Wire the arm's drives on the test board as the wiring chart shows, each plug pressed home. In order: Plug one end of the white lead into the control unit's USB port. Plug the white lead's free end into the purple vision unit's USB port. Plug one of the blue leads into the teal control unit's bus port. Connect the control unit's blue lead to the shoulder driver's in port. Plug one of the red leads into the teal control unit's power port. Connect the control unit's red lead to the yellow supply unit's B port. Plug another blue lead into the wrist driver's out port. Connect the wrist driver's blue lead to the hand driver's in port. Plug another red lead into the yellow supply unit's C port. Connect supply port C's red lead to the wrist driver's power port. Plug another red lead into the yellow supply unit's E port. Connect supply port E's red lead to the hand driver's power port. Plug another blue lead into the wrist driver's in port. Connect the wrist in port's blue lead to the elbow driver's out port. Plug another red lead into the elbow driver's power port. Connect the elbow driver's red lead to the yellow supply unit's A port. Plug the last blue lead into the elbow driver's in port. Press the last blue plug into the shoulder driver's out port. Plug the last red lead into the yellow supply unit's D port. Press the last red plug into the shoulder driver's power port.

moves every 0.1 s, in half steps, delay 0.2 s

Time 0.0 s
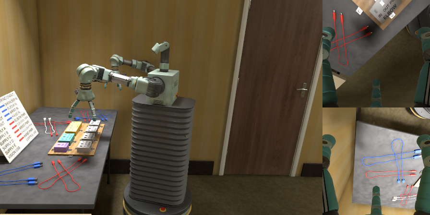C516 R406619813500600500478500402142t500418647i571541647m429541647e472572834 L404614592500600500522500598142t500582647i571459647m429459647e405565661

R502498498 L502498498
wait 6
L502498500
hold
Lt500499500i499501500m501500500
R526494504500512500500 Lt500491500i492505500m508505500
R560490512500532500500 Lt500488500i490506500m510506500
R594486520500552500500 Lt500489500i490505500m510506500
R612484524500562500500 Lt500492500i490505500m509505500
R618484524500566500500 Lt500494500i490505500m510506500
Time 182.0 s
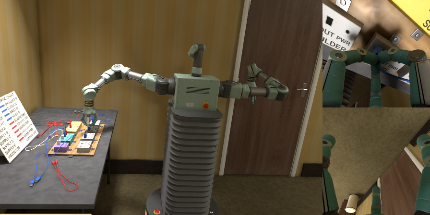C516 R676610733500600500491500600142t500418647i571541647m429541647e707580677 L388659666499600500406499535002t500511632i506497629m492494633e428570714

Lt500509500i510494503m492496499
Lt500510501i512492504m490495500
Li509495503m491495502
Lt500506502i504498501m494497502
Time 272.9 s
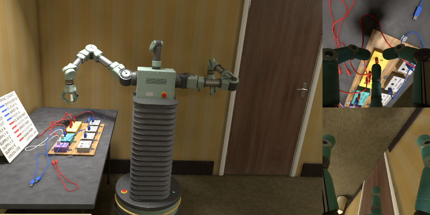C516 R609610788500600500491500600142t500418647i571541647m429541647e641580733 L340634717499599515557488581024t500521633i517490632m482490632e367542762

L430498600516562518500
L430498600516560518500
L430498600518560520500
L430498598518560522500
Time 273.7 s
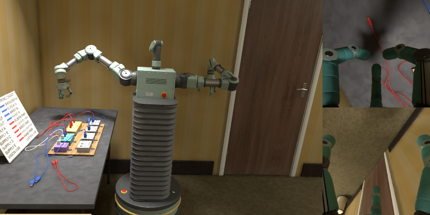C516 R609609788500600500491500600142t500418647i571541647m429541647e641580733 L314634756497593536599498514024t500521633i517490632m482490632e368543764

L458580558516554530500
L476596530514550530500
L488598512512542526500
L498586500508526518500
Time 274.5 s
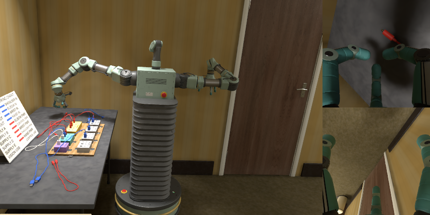C516 R609609788500600500491500600142t500418647i571541647m429541647e641580733 L304661771496586551590526465024t500521633i517490632m482490632e358565760

hold
hold
hold
L502498500
hold
L502496500
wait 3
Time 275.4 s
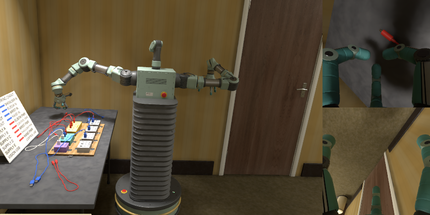C516 R609609788500600500491500600142t500418647i571541647m429541647e641580733 L304662771495586551590526465024t500521633i517490632m482490632e358567759

L516518504
L530536508500502500500
L536548508
L530544506e498516502
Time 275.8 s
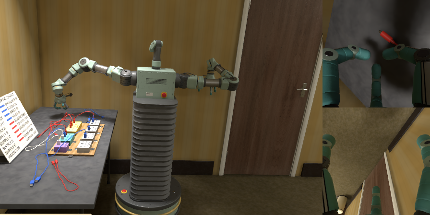C516 R609609788500600500491500600142t500418647i571541647m429541647e641580733 L305663772495586551590526465024t500521633i517490632m482490632e358567760

L520538504e496516496
L512532500502500500500e496518494
L506526500
L504522498
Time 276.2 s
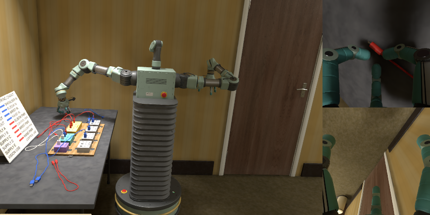C516 R609610788500600500491500600142t500418647i571541647m429541647e641580733 L310672773496586551590526465024t500521633i517490632m482490632e358570761

L502516500
L502512498
L500506498
hold
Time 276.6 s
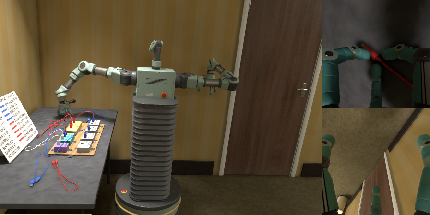C516 R609609788500600500491500600142t500418647i571541647m429541647e641580733 L311676773496585552590526464024t500520632i517490632m482490632e357574760

hold
Lt500496500i497502500m503502500
Li496502500
Lt500496500i496502500m504502500
Lt500496501i496502501m503502501
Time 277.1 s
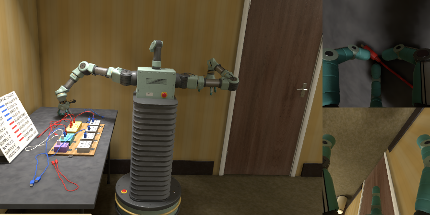C516 R609610788500600500491500600142t500418647i571541647m429541647e641580733 L311676773496586552590526465022t500519632i517491632m483490632e357574760

Li500500501m503502501
Lt500496500m504503500
Lt500495500i501499500m504503500
Lm505503500
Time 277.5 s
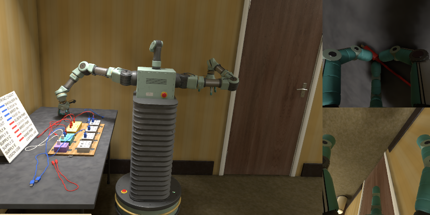C516 R609610788500600500491500600142t500418647i571541647m429541647e641580733 L311676773496585552590526464013t500513633i514492632m487492633e357574760

Lt500496500m500500499
Lt500499499i498501500m502502498
Lt500497497i494503498m505504496
hold
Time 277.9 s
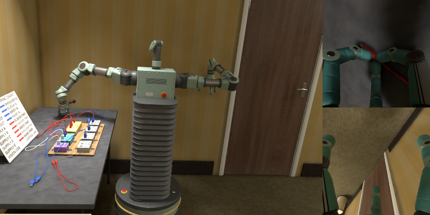C516 R609610788500600500491500600142t500418647i571541647m429541647e641580733 L311677773495585552590526465009t500509633i515492632m491494633e357574760

hold
hold
L502496500
L502490500
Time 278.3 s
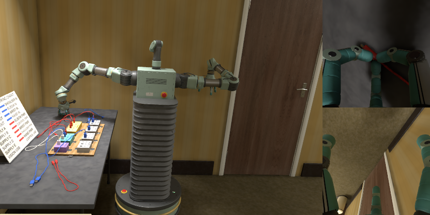C516 R609610788500600500491500600142t500418647i571541647m429541647e641580733 L311677773495585552590526465007t500509632i513493631m491494633e357574760

L500482500
L500472498t500498499i499500501m504503498
L500460498
L502446498
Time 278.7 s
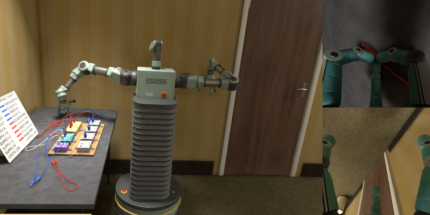C516 R609609788500600500491500600142t500418647i571541647m429541647e641580733 L311675773496585552590526465005t500509632i511494630m491494633e357573760

L502440500t500497498
L502454498
hold
L500492498
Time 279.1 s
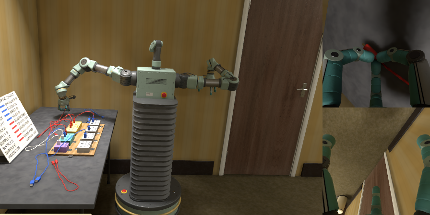C516 R609609788500600500491500600142t500418647i571541647m429541647e641580733 L311666773495585552590526465005t500509633i511494631m491494633e359567762

hold
hold
L500464498t500496498i498501499m505504497
L502428498t500495497i497502498m507505495
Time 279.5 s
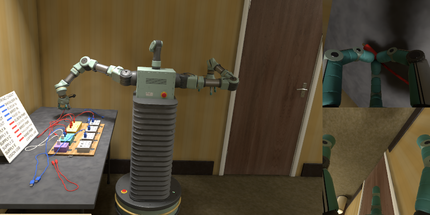C516 R609609788500600500491500600142t500418647i571541647m429541647e641580733 L311664773496585552590526465005t500509633i511494631m491494633e359565762

L502394500t500494496i496502497
L504382500i496502498m508505494
L510378500t500493495i497502498m509506493
L522382500t500493495i497502498m509507492
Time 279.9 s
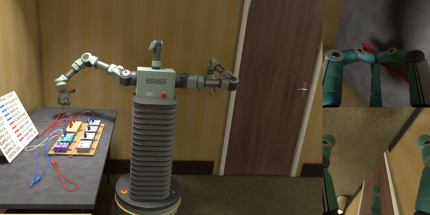C516 R609609788500600500491500600142t500418647i571541647m429541647e641580733 L311651773495585552590526465003t500509633i508495629m492494633e362558764

L544402502t500492495i497502498m510508492e548418516
L562426504
L570456506
L564478504
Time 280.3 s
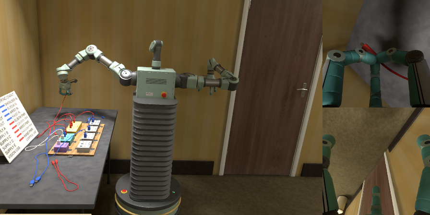C516 R609609788500600500491500600142t500418647i571541647m429541647e641580733 L316632774495585552590526465001t500508633i507496629m493493633e369543766

L542492502t500493496i498502499m509508493
Lt500494496i499501500m507507494
hold
Lm508507494
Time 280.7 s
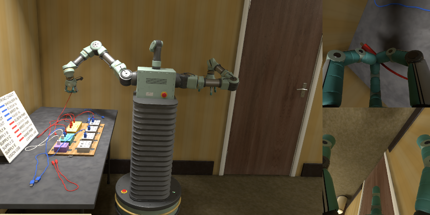C516 R609610788500600500491500600142t500418647i571541647m429541647e641580733 L326628775495585552590526465001t500508633i507496629m493493634e377534770

L500498498
hold
B496495500
B490485500
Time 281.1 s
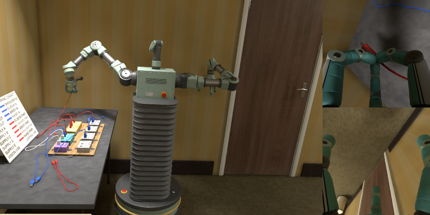C516 R609609788500600500491500600142t500418647i571541647m429541647e641580733 L326628774496585552590526465001t500508633i507496629m493493634e377534771

B483474500
B477465500
B471457500
B467451500
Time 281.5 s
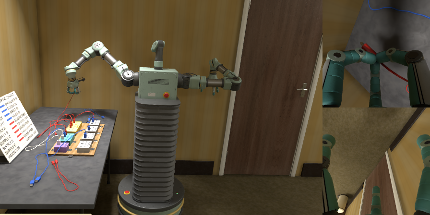C516 R616609784501600499491501600142t500418647i571541647m429541647e647580729 L333629770496586552590526465001t500508633i507496629m493493634e383534767

B464448500
B464447499
B465448499
B467451500
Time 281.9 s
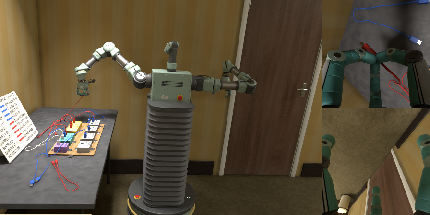C516 R640610771500600500491500600142t500418647i571541647m429541647e669580717 L357627757496585552590526465001t500508633i507496629m493493634e405534755

B471457500
B476464500
B482473500
B488483500
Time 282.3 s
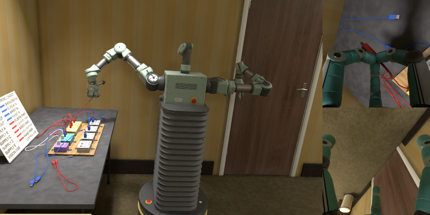C516 R662610759500600500491500600142t500418647i571541647m429541647e691580705 L379627746495585552590527464001t500508633i507496629m493493634e427534743

hold
hold
hold
hold
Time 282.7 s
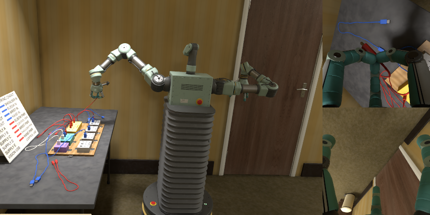C516 R668610755500600500491500600142t500418647i571541647m429541647e699579701 L385627742495585552590526464001t500508633i507496629m493493634e435535738

hold
hold
hold
hold
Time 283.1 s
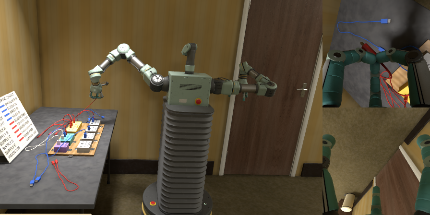C516 R667610756500600500491500600142t500418647i571541647m429541647e699580701 L384628743496585552590526464001t500508633i507496629m493493634e435534739

hold
L474498474488508508500
L450496448476516518500
L430496424466524524500
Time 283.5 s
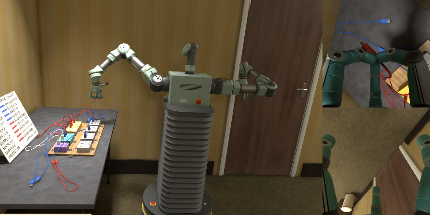C516 R667610756500600500491500600142t500418647i571541647m429541647e699580701 L384628742496586552590526464001t500508633i507496629m493493634e435534738

L424498416462526524500
L428498408460528524500t500493495i497502498m509508492
L440498400458528524500t500492495i496503498m510509492
L468496392456530522500t500492494i496503497m510509491
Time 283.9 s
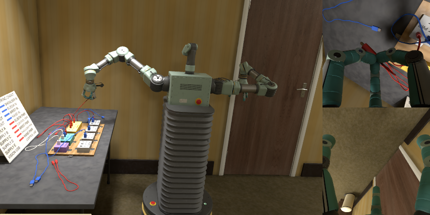C516 R667610756500600500491500600142t500418647i571541647m429541647e699580701 L371628729489594534579529446001t500508633i507496629m493493634e432540740

L500496388456530520500
L532496390456530516500i496503497
L554498396454530516500t500493495i497502498m509508492
L568502400452530514500t500494496i498501499m508507493e526538554
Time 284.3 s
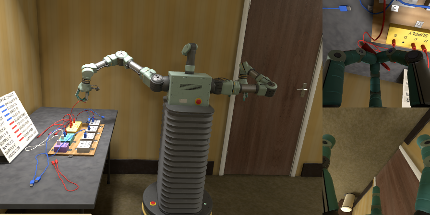C516 R667609756500600500491500600142t500418647i571541647m429541647e699580701 L366628708480597510563521425001t500508633i507496629m493493634e430548742

L572510404452530510500t500493496m508508493
L566534414452528508500
L556560426452528506500
L540582448454526504500
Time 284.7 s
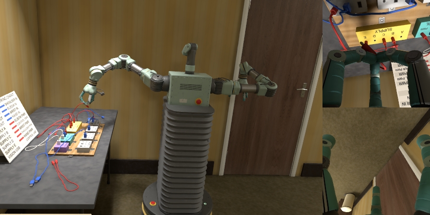C516 R667610756500600500491500600142t500418647i571541647m429541647e699579701 L377629690472595486546501411001t500507634i507496630m493493634e434555751

L524590468460522502500
L512584484474514500500
L506568494t500493495i497502498m509508492
L502540496t500492494i496503497m510509491
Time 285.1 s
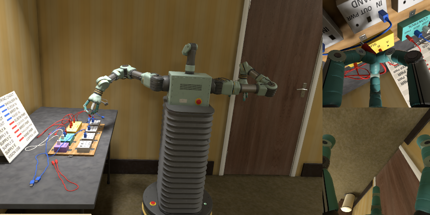C516 R667610756500600500491500600142t500418647i571541647m429541647e699580701 L384644680465587466532477408001t500507634i507496630m493493634e436574759

L500518498500500500500t500493495i498502499m508508493
hold
hold
R500498498
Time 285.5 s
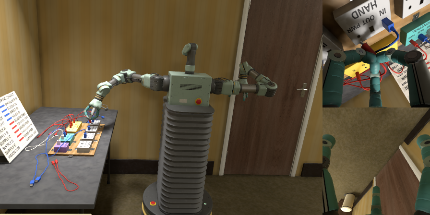C516 R667609756500600500491500600142t500418647i571541647m429541647e699580700 L384651680465586464531474408001t500507634i507496630m493493634e437583760

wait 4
L498500498
hold
hold
L500498498
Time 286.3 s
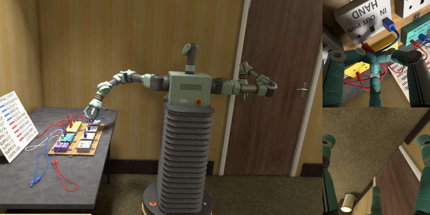C516 R667610756500600500491500600142t500418647i571541647m429541647e699580700 L384651680465586464531474408001t500507634i507496630m493493634e437583760

hold
L502504498498500504500
L506514498496500510500
L510520498494498512500
L510518496494498512500
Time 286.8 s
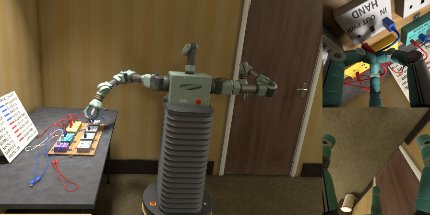C516 R667610756500600500491500600142t500418647i571541647m429541647e699580700 L384652680463586464531474408001t500507634i507496630m493493634e437584760

L506512498
L500510498
L494506498
L492506498
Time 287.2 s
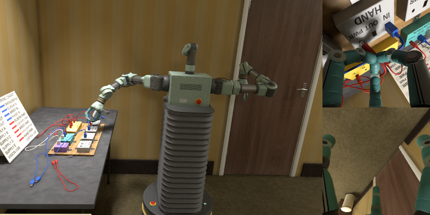C516 R667610756500600500491500600142t500418647i571541647m429541647e699580700 L385655680459582461533473410001t500507634i507496630m493493634e441590763

L494506498
L494506500
L494506498
L496506496
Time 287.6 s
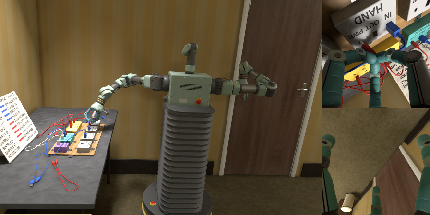C516 R667610756500600500491500600142t500418647i571541647m429541647e699580700 L384656680459582461533473410001t500507634i507496630m493493634e440591762

L500504498
L506500502
L510498506
L512500508i496502498m510509492
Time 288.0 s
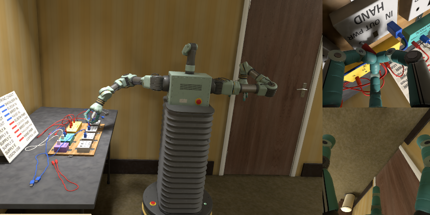C516 R667610756500600500491500600142t500418647i571541647m429541647e699580700 L384657679458582461533473410001t500507634i507496630m493493634e440592762

L512502510t500492494i495503497m511509491
L512502510i495503496m511509490
L510504508506500494500t500491493
L506504504516500484500e472456482
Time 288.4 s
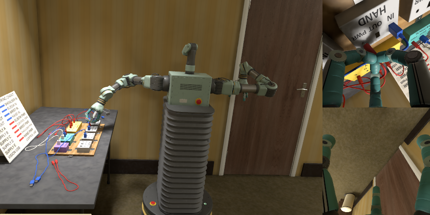C516 R668610756500600500491500600142t500418647i571541647m429541647e699580700 L385657681458582460534473410001t500508634i506496630m493493635e442592763

L502504502524500476500
L500504498526500472500
L498504498528500470500
L498504498528500470500
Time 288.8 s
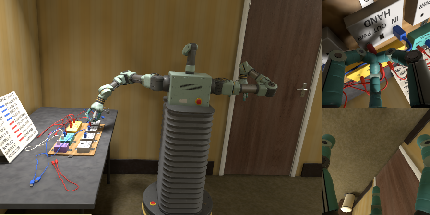C516 R668610756500600500491500600142t500418647i571541647m429541647e699580700 L386657682466588468532479407001t500508633i506496630m493492634e438586761

L500504498528500470500
L500504498528502472500
L500504498528502472500
L500502496528500470500
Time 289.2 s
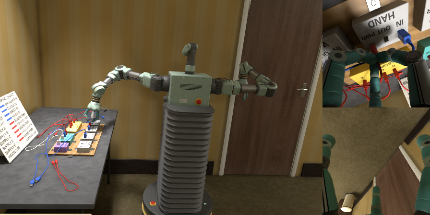C516 R668610756500600500491500600142t500418647i571541647m429541647e699580700 L386657682483597483529489405001t500507633i506496630m493492634e428576750

L502502496524500474500
hold
hold
hold
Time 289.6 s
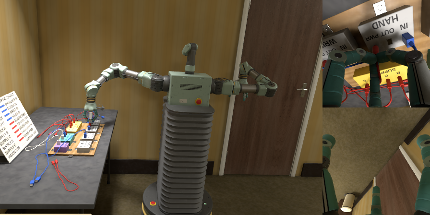C516 R667609756500600500491500600142t500418647i571541647m429541647e699580701 L386657682498600499528499404001t500507633i506496630m493492634e421571738

L506504502t500490493i494504495m513512489
L508506500t500488492i491506493m516513486
L508508500t500487491i491506492m516514485
L506510500
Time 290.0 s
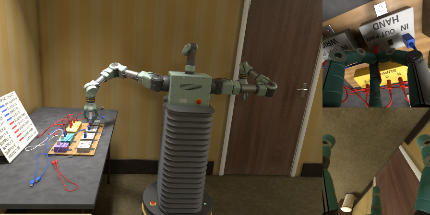C516 R667610756500600500491500600142t500418647i571541647m429541647e699580701 L387657682499600500528500404002t500507633i506496630m493491634e420570737

L504514500
L502518500
L502522500
L502524500
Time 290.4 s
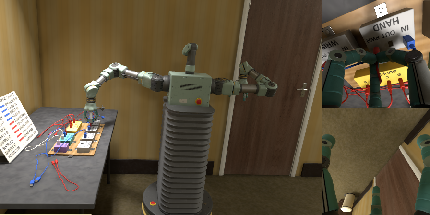C516 R668610756500600500491500600142t500418647i571541647m429541647e699580701 L387657682499600500527500404002t500507633i507496630m492491634e420570737

L504522500
L502526500
hold
L502522502
